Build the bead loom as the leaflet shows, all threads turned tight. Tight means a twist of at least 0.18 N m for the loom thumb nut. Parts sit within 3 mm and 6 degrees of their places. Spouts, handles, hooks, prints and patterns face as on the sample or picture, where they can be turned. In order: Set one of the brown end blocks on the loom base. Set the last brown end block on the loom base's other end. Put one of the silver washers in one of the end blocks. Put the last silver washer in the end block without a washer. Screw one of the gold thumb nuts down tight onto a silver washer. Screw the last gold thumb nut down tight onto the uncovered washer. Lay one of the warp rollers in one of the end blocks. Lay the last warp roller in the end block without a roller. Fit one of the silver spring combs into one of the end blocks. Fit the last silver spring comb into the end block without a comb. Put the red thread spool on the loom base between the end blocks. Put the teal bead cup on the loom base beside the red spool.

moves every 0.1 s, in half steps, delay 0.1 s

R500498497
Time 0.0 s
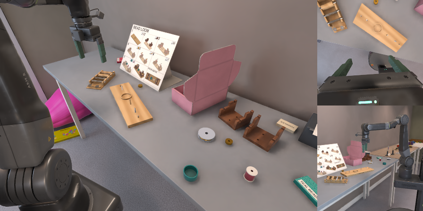C536 R430567426500600500589500455110e423487336

B502502495
B507507482
B514514465
B520520450
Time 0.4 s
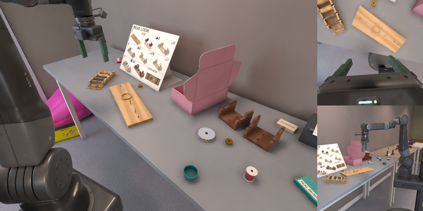C536 R434566428500600500587500451110e424487338

B524524440
B526525436
B525524438
R501500499 B522521446
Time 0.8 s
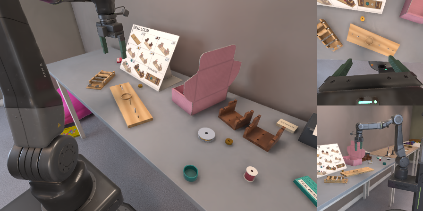C536 R454566438500600500577500436110e427487350

B516517458
B510510474
hold
hold
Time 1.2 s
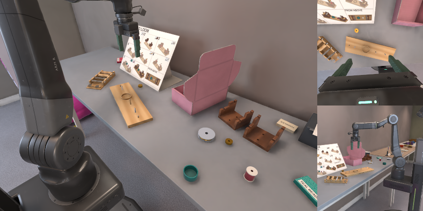C536 R467567442500600500570500428110e431487359

hold
hold
hold
hold
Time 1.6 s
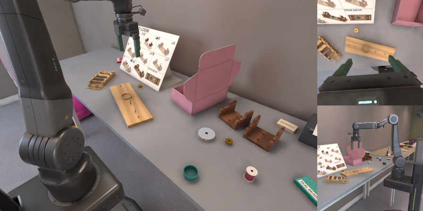C536 R466567441500600500570500428110e431487359

R508502481
R519506462
R531508443
R539512427500502500500
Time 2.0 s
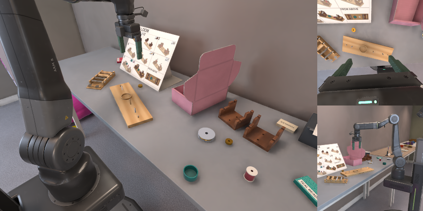C536 R469568436500600500570500428110e431486356

R554516411
R565520399500502500500
R572520399
R577522402498502499500
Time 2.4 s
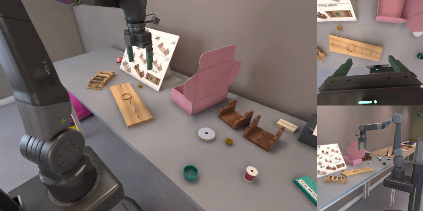C536 R482572416499600500569501427110e431485346

R583524407498504499500
R588522411
R592522416
R596524421498502499500
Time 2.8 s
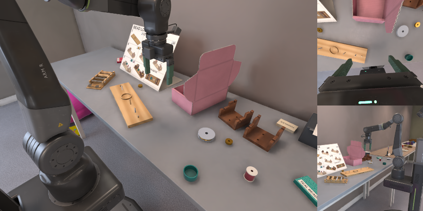C536 R503577394499600500567501426110e434484343

R603524428500504497500
R608524434
R610524438498502499500
R613524445498504499500
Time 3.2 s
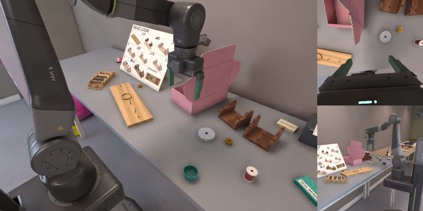C536 R523582381500600501566501425110e443486346

R615524449
R616524455
R620524463498502499500
R621524471500504497500
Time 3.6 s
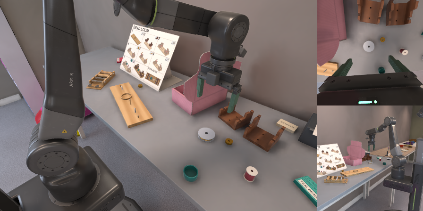C536 R548587370499600500565501424110e462492351

R623522482501504498500
R623520492
R622526501498502499500
R615530508
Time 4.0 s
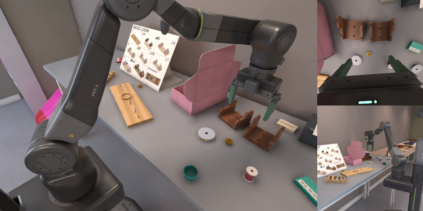C536 R575593367499600501563501422110e485504354

R596536510
R571540507
R541538505
R519532504
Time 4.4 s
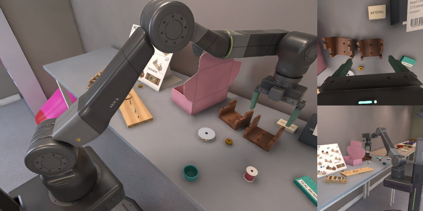C536 R594601368499600500562500422110e503521357

R506518502
hold
hold
hold
hold
